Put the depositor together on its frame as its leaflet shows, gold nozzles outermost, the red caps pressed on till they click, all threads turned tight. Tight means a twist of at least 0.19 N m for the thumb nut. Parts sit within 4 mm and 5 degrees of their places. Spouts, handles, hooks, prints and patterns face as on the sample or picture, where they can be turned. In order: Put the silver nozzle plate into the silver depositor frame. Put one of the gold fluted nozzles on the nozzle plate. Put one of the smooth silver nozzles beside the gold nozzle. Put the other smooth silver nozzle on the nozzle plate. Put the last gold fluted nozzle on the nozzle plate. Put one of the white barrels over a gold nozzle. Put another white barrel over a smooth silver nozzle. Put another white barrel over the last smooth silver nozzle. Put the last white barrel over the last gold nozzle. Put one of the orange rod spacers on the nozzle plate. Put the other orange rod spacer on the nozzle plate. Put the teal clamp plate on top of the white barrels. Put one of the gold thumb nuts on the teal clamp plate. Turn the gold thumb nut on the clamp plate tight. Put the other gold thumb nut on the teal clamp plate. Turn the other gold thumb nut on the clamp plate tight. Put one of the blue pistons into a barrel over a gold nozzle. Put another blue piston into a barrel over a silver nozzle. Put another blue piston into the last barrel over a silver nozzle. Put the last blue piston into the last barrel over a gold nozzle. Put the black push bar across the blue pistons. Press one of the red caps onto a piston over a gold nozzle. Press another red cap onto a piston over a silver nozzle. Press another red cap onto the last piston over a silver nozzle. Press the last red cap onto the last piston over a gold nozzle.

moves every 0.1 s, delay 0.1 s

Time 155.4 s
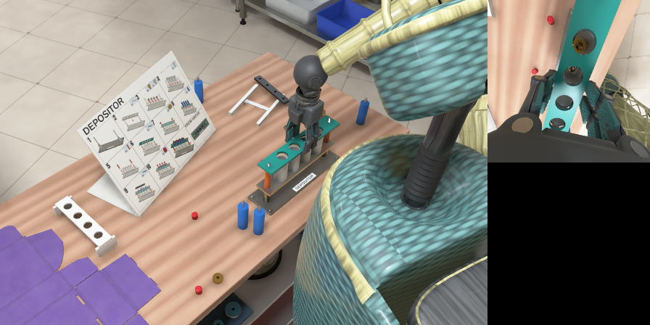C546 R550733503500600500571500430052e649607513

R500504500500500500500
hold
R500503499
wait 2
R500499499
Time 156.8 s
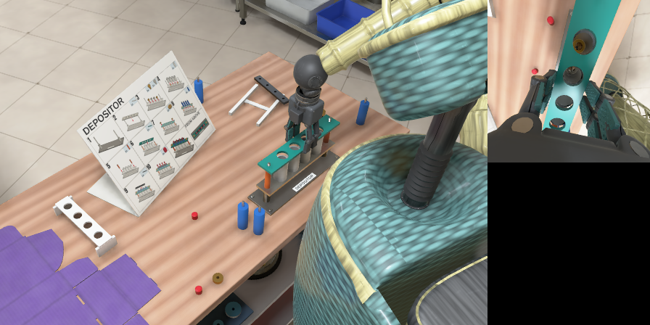C546 R550732503501600501571500430052e649607513

R500506500
R500504500
hold
R500500499
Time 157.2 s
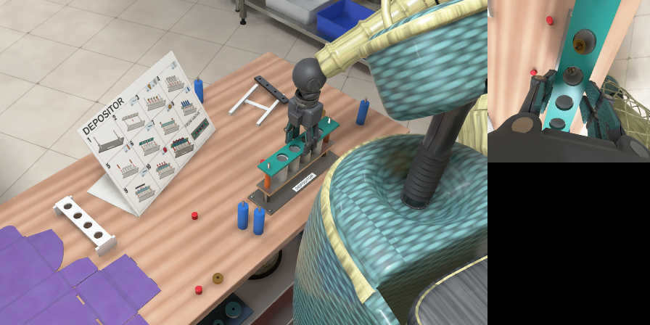C546 R550734503501600501571500430052e647607513

hold
R499500500500500500514
hold
hold
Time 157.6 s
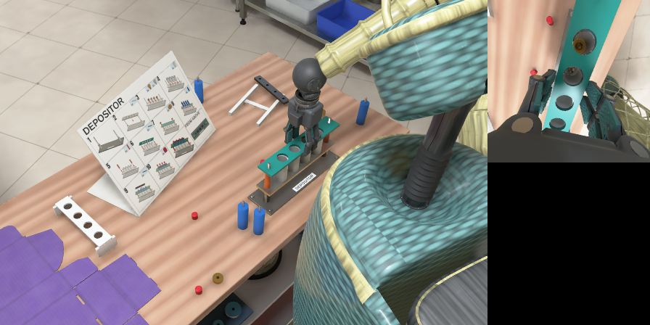C546 R550734503501600501571500430067e647607513

hold
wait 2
R500491499500499500500
R498481496500498500480
R493471487500495500500e503487492
